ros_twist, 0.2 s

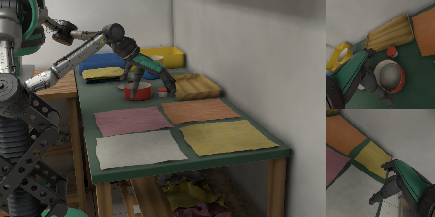R 441 -362 170, 0 0 -100, 100 0 0, 96, tips 15 -12 123, 21 106 124, 4 106 125, -13 107 122, -28 104 102. L 477 174 89, 0 -1 -100, -90 -44 0, 96, tips 15 31 111, 21 -125 112, 4 -126 112, -12 -126 109, -29 -121 88. Base. Camera 227 -1599 533, 19 93 -31, 98 -21 -4

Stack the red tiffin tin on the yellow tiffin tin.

right_twist: {linear: {x: 0.000, y: 0.000, z: 0.000}, angular: {x: 0.00, y: 0.00, z: 0.00}}
right_gripper: {position: 0.096}
right_thumb: {thumb_x: 0.000, thumb_y: 0.000, thumb_z: 0.000}
right_index: {index_x: 0.000, index_y: 0.000, index_z: 0.000}
right_middle: {middle_x: 0.000, middle_y: 0.000, middle_z: 0.000}
right_ring: {ring_x: 0.000, ring_y: 0.000, ring_z: 0.000}
right_little: {little_x: 0.000, little_y: 0.000, little_z: 0.000}
left_twist: {linear: {x: 0.003, y: 0.002, z: -0.018}, angular: {x: 0.00, y: 0.00, z: 0.00}}
left_gripper: {position: 0.096}
left_thumb: {thumb_x: 0.000, thumb_y: 0.000, thumb_z: 0.000}
left_index: {index_x: 0.000, index_y: 0.000, index_z: 0.000}
left_middle: {middle_x: 0.000, middle_y: 0.000, middle_z: 0.000}
left_ring: {ring_x: 0.000, ring_y: 0.000, ring_z: 0.000}
left_little: {little_x: 0.000, little_y: 0.000, little_z: 0.000}
cmd_vel: {linear: {x: 0.000, y: 0.000}, angular: {z: 0.00}}
